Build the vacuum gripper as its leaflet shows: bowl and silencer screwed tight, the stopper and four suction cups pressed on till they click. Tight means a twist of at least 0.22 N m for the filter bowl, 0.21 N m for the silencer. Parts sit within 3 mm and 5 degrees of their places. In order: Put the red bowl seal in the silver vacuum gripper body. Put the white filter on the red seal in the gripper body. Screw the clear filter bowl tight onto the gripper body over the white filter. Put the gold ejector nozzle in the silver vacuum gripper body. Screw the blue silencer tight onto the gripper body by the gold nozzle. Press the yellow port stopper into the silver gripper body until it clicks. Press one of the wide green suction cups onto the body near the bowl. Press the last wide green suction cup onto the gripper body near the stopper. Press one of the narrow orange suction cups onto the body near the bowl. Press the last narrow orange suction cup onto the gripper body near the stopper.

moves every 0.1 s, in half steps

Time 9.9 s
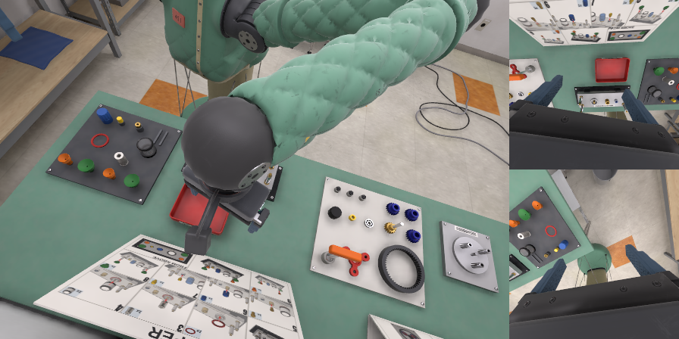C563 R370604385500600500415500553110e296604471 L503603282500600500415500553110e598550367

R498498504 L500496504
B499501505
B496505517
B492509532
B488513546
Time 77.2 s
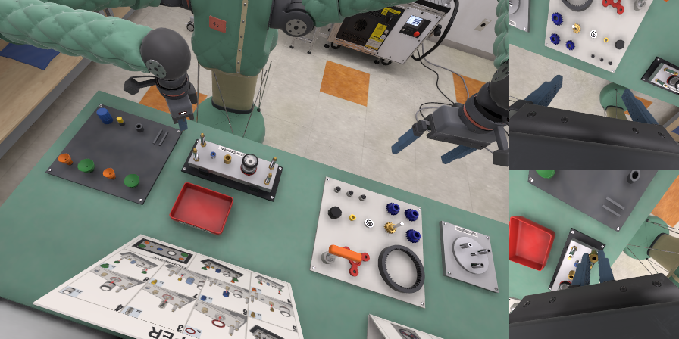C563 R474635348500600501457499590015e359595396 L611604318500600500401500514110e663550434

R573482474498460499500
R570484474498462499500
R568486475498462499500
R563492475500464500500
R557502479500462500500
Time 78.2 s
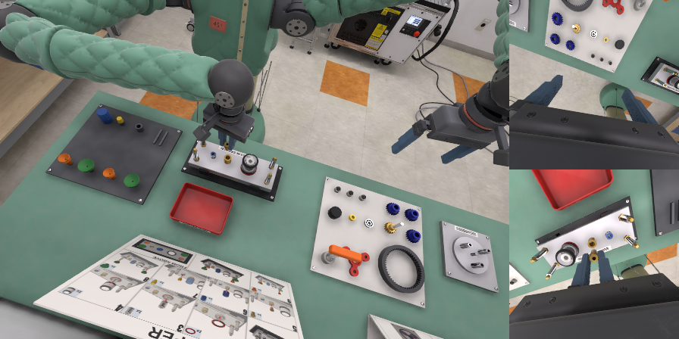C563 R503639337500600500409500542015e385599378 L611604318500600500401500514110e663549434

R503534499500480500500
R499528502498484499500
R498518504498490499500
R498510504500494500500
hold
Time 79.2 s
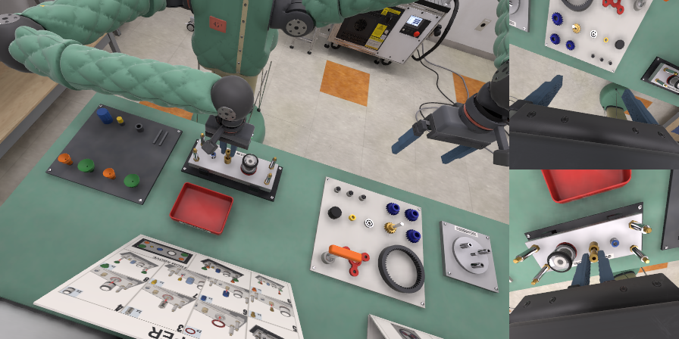C563 R504647337500600500405500530015e385604377 L611604318500600500401500514110e663550434

R497508501
R497512501
R499514502
R498514504
R498514504
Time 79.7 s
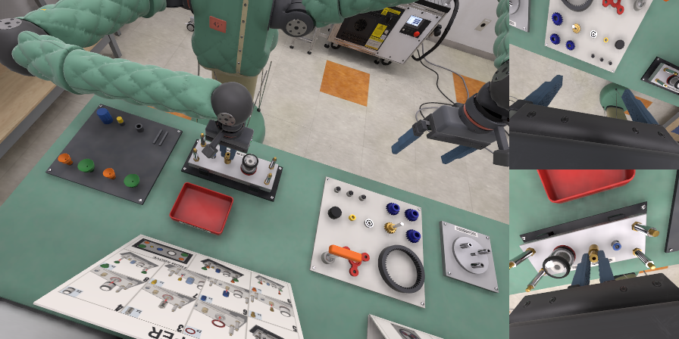C563 R504651336500600500405500530015e385607377 L611604318500600500401500514110e663550434

R498512504
R498508504
hold
hold
R499498502500500500514
R499498502500500500512
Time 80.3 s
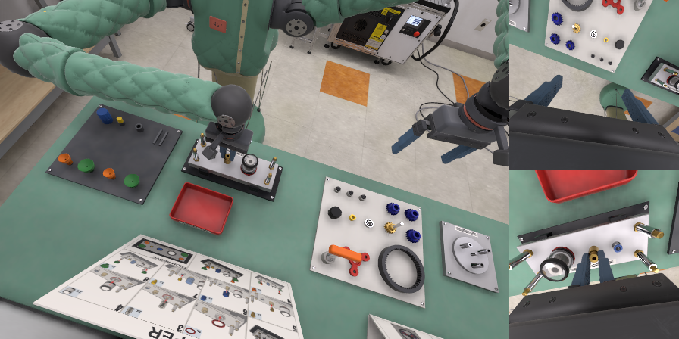C563 R504653336500600500405500530016e385608377 L611604318500600500401500514110e663550434

hold
hold
hold
hold
R496476505500494500500
R490456506500490500500
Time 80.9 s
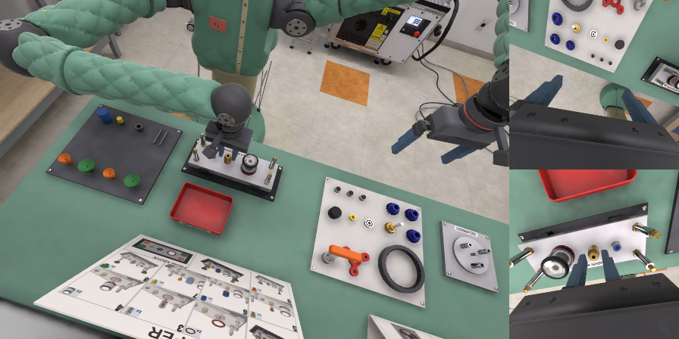C563 R504650337500600500404500527027e385607377 L611604318500600500401500514110e663550434

R480448508500488500504
R469456514501488498500
R455460518501486498500
R443462521500482500500
R431470526500480500500e449492531
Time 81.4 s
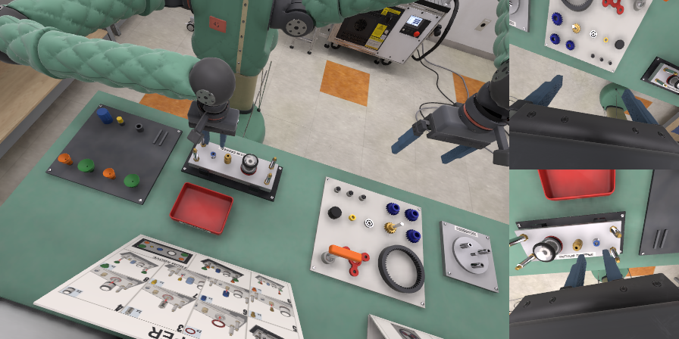C563 R493640340500600500401500513031e376603381 L611604318500600500401500514110e663550434

R420478532500480500500e436498540
R409490536500480500500
R401502538500480500505
R396506540500480500500
R396508540502482501507
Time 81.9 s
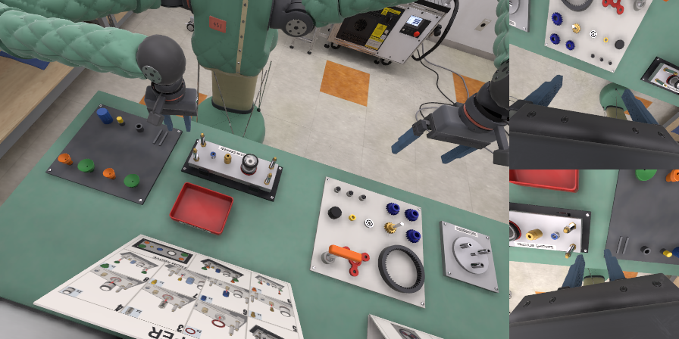C563 R467639350501600499400501495039e355606396 L611604318500600500401500514110e663550434

R398508539502482501500e425524566
R398508539500480500500e426520573
R397508541500480500500e428520578
R395508542502480501505
R397508538502482501500
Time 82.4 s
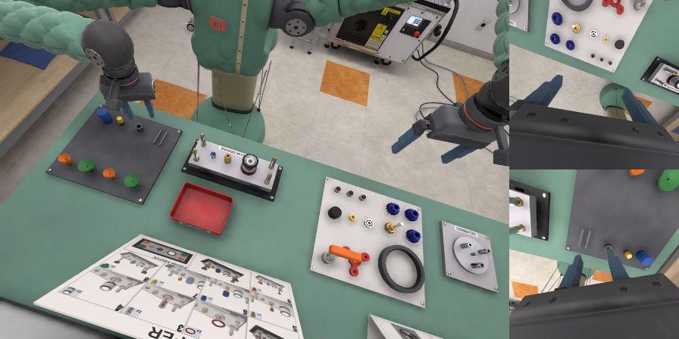C563 R440642360501600500403501477043e333611418 L611603318500600500401500514110e664550434

R399510537500482500500
R398514539500480500500e445522589
R406516536499480502503e451516587
R414522534499482502500
R429528527502484501500
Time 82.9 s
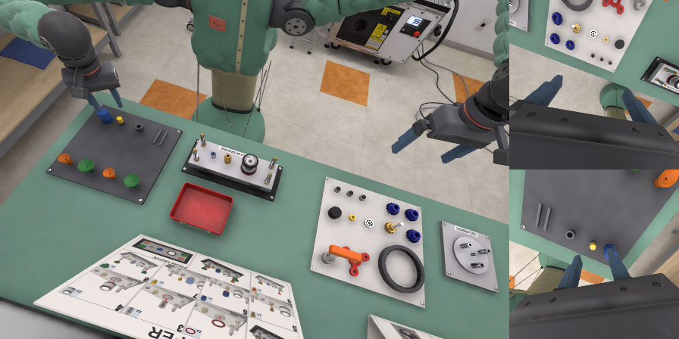C563 R417647368501600499408500462046e318617442 L611603318500600500401500514110e664550434

R442528523502486501500
R455526518500486500500
R469524514500490500500
R478524509500492500504
R489516504
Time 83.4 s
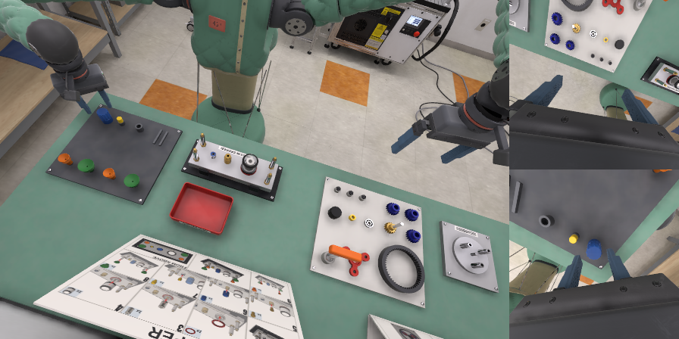C563 R406655372501600500413501451048e313621454 L611603318500600500401500514110e664550434

R496510503500498500500
R501504503500498500497
hold
hold
hold
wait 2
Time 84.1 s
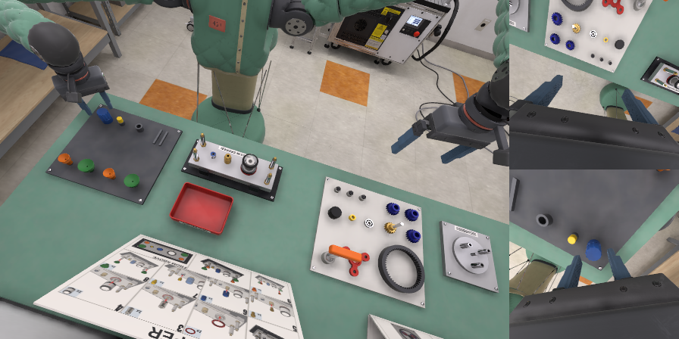C563 R406656372501600500413501450048e313622455 L611604318500600500401500514110e664550434

R499508502
R499520502499500502500
R499530502
R501532503
R501524503500502500500
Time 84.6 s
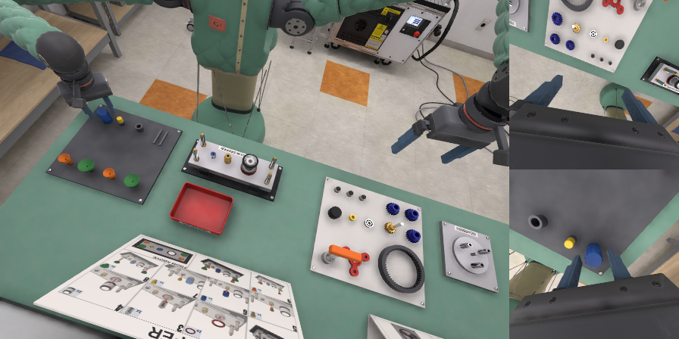C563 R406662372500600500413500450048e313624455 L611604318500600500401500514110e664550434

R499514502
hold
hold
R501498503500500500472
hold
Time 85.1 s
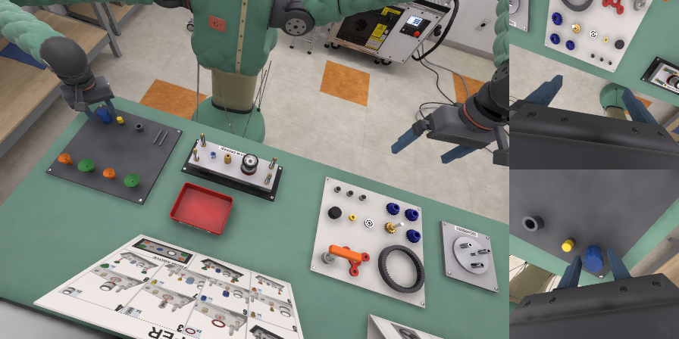C563 R406664372500600500413500451048e313625455 L611603318500600500401500514110e664550434

hold
hold
hold
hold
R504474500e503488488
R510454498e509478478
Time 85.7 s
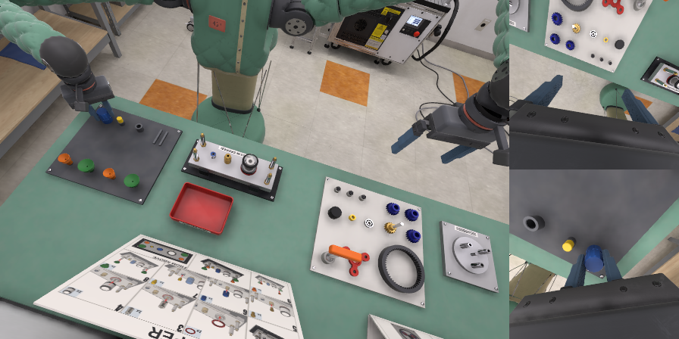C563 R407662372500600500413500451031e313624455 L611603318500600500401500514110e664550434

R521446494499498502500
R534450490
R549448482500498500500
R562450477500496500500
R578454474500496500500
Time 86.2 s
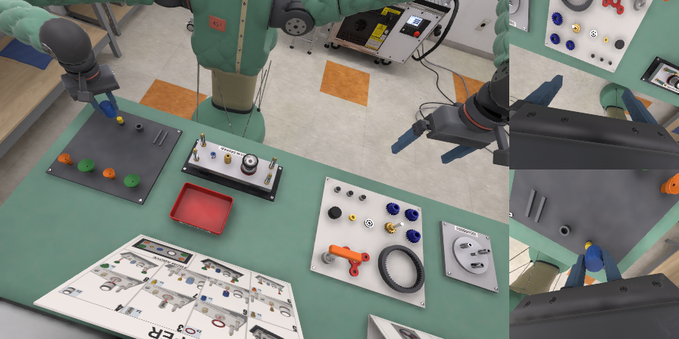C563 R417649368499600500414499449031e318618442 L611604318500600500401500514110e663550434

R588460470498496499500e552478403
R597468465498496499500e557474401
R602474465500494500500
R603478463501494498500
R603478463499494497500
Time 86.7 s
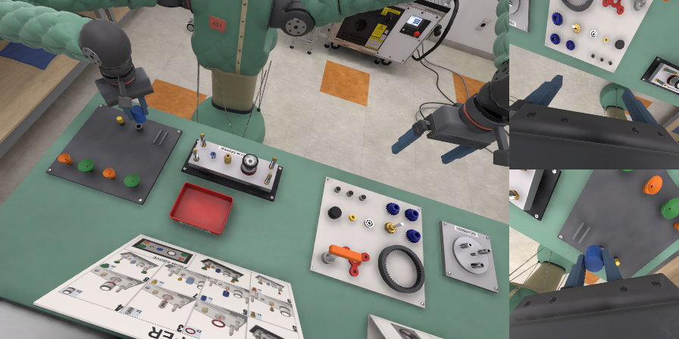C563 R443642358499600500416500445031e335612416 L611604318500600500401500514110e664550434

R603476463498496499500e581482408
R604476464498494499500e585478413
R604478464500494500500e588484416
R605478463500494500500e593484419
R601478463498496499500e593484428
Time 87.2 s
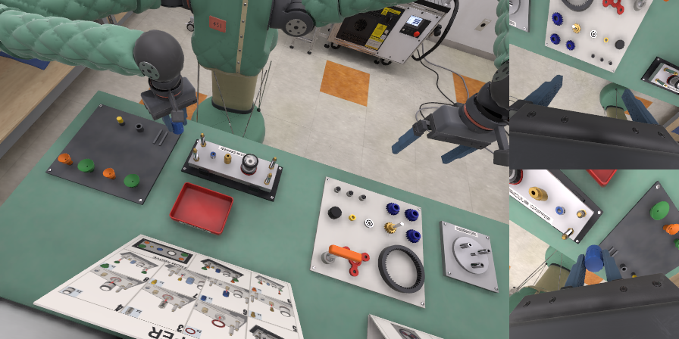C563 R469637349499600501419500442031e357606394 L611604318500600500401500514110e664550434

R600480464498496499500e595488433
R595490466498496499500e592494440
R587500469498496499500e585498448
R572512475499496497500
R562520479499496497500
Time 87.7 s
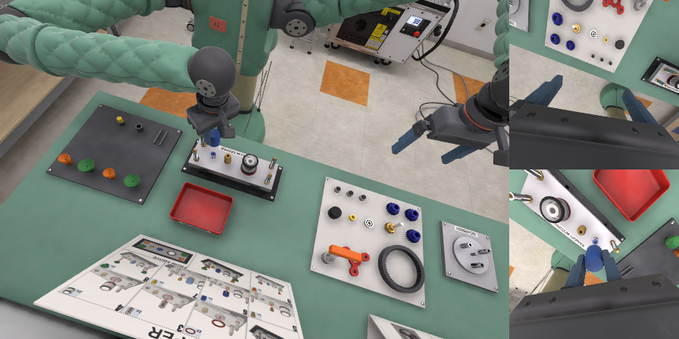C563 R496635339499600500421500438031e379603380 L611604318500600500401500514110e663550434

R546528484
R531530491500498500500
R518530495
R507528499
R502522501498500499500
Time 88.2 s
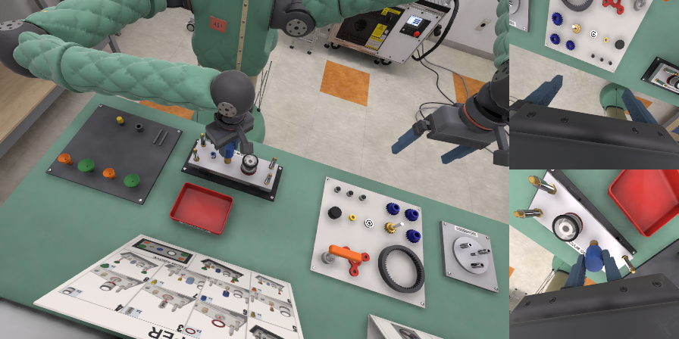C563 R504644336500600500422500437031e386608376 L611604318500600500401500514110e663550434

R499512502
R496504503
hold
hold
R499496502
R499498502
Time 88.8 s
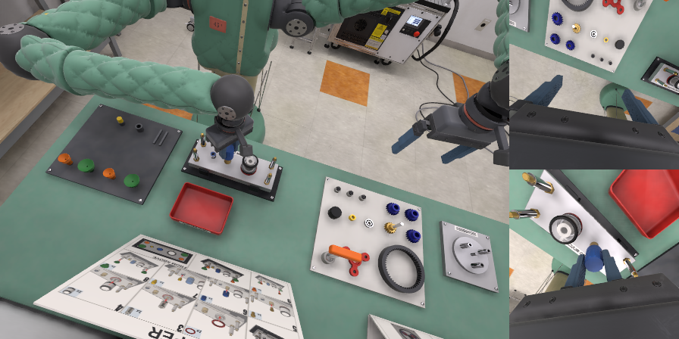C563 R504646336500600500422500437031e386609376 L611604318500600500401500514110e663550434

R498504504
R498512504
R498512504
R498508504
R498506504
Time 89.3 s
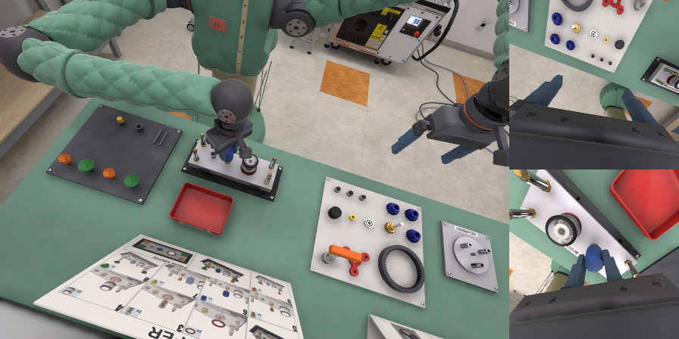C563 R504649336500600500422500437031e385611376 L611604318500600500401500514110e663550434

R498506504
R499504502
R499504502
hold
hold
hold
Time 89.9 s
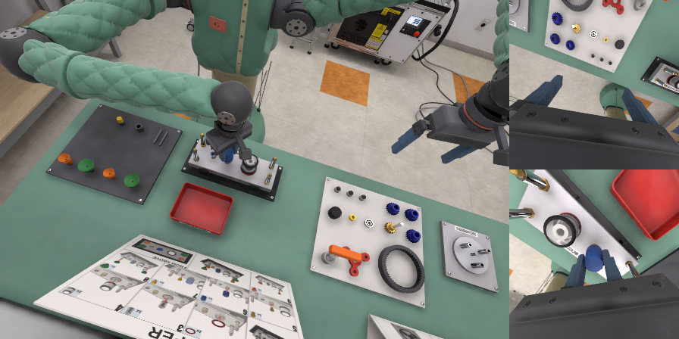C563 R504650336500600500422500437031e385611376 L611604318500600500401500514110e663550434

R499502502500544500500
R499502502500588500500e508492497
R499502502499608502500
R498502504499608502500
R498502504499608502500
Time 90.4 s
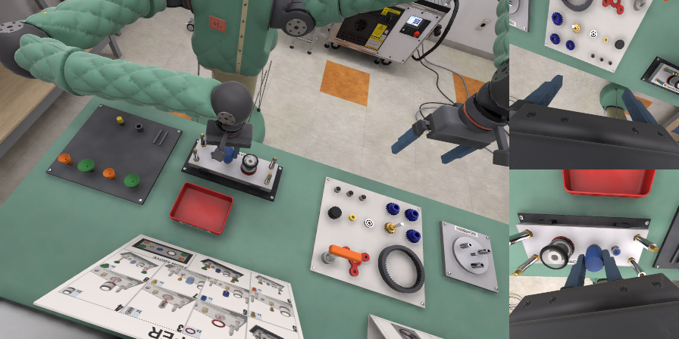C563 R504650336500600500401500512031e385608376 L611604318500600500401500514110e663550434

R498500504499610502500e507486499
R499500502499610502500
R499500502499608502500
R499500502499608502500e507484499
R501500503499612502500
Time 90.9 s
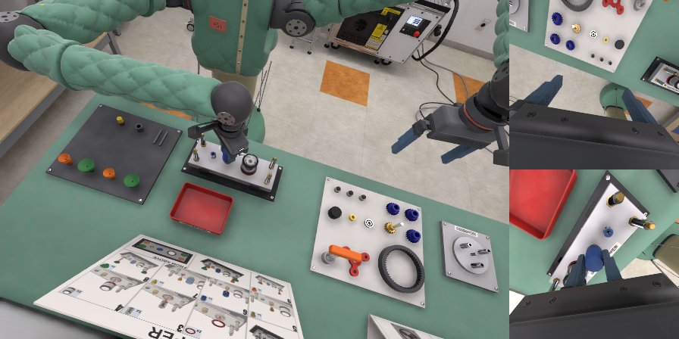C563 R504650336500600500457500590031e385604377 L611603318500600500401500514110e663550434

R501500503499610502500
R501500503500606500500
R501500503500606500500e509482500
R499500502500608500500
R501500503500610500500
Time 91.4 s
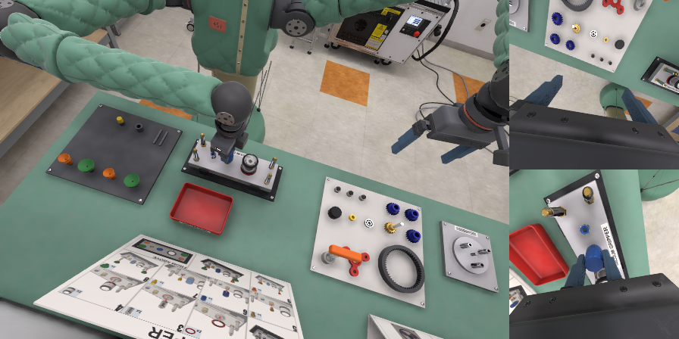C563 R504650336500600500552500585031e385598378 L611604318500600500401500514110e663550434

R501500503500610500500
R501500503500606500500e509482500
R501500503500606500500
R501500503500608500500
R499500502500608500500e511480501
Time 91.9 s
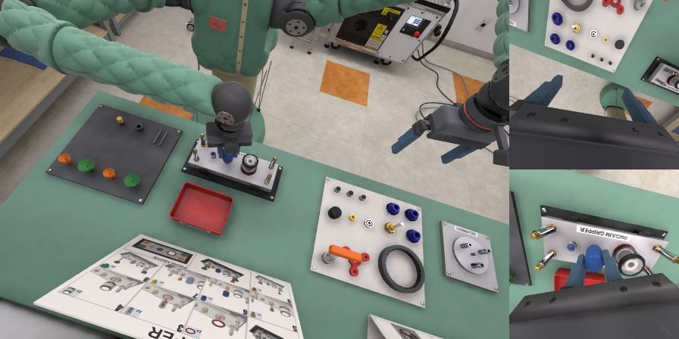C563 R504650336500600500600500503031e385591380 L611604318500600500401500514110e663550434

R499500502500608500500
R499500502500610500500
R499500502500610500500e514474503
R499500502500608500500
R499500502500610500500
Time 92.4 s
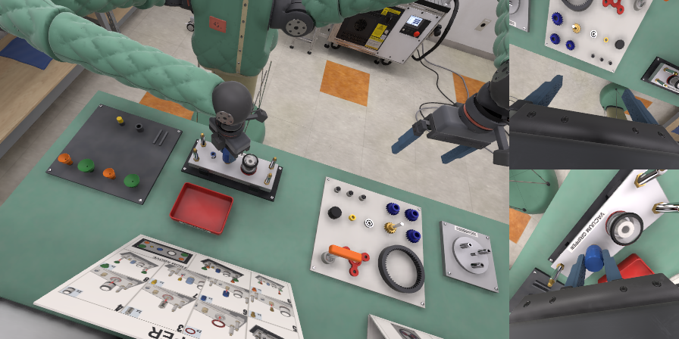C563 R504650336500600500556500417031e386583382 L611604318500600500401500514110e663550434

R499500502500600500515
R499498502500562500510
R499498502500522500500
hold
R498496504500492500500
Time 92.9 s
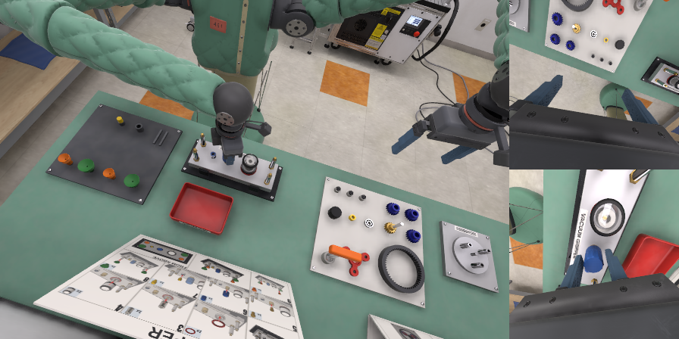C563 R504651336500600500522500402041e387579383 L611604318500600500401500514110e663550434

R498496504500456500500
R498498504500416500500e503532486
R498500504500396500500
R499496502500390500500
R499498502500392500500
